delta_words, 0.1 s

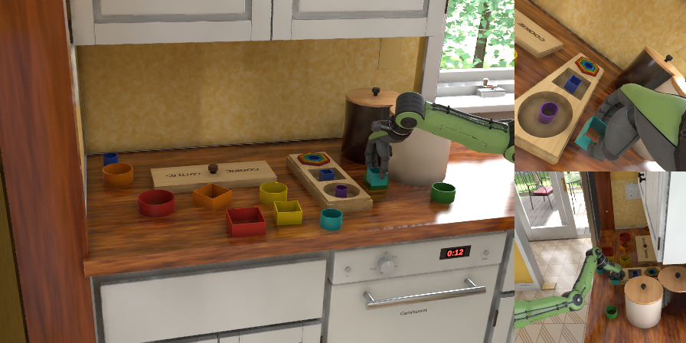R 331 620 1482, 0 100 0, -24 0 97, 38, tips 15 19 124, 24 72 125, 7 71 126, -10 42 56. Base. Camera 710, 1 39 92, 100 -2 0

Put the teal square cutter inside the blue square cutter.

R left 23 near 5 ccw 8 close 15t501513498i499495499m500492498r500499500 B500500500
